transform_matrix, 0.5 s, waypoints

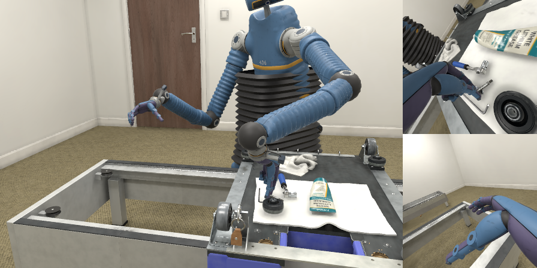R 841 -2 159, 25 85 -47, 97 -24 9, 116, tips 15 -27 139, 23 111 142, 6 111 142, -11 112 137. L 707 710 23, 4 2 -100, 92 38 4, 0, tips 16 -30 144, 15 -53 142, 6 -35 78, -9 -32 66. Camera 1417 1495 517, -49 -83 -27, -86 51 -2
right matrix: 0.036 0.968 0.250 0.841 0.477 -0.236 0.847 -0.002 0.878 0.089 -0.470 0.159; gripper: 0.116; thumb: 0.015 -0.027 0.139; index: 0.023 0.111 0.142; middle: 0.006 0.111 0.142; ring: -0.011 0.112 0.137
left matrix: -0.382 0.923 0.037 0.707 0.924 0.382 0.016 0.710 0.000 0.040 -0.999 0.023; gripper: 0.000; thumb: 0.016 -0.030 0.144; index: 0.015 -0.053 0.142; middle: 0.006 -0.035 0.078; ring: -0.009 -0.032 0.066

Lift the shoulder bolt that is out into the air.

right matrix: 0.037 0.968 0.250 0.841 0.477 -0.237 0.846 -0.001 0.878 0.088 -0.471 0.158
left matrix: -0.380 0.925 0.024 0.707 0.924 0.378 0.053 0.710 0.040 0.042 -0.998 0.019; thumb: 0.014 -0.034 0.144; index: 0.015 -0.052 0.142; middle: 0.006 -0.034 0.075; ring: -0.009 -0.033 0.066
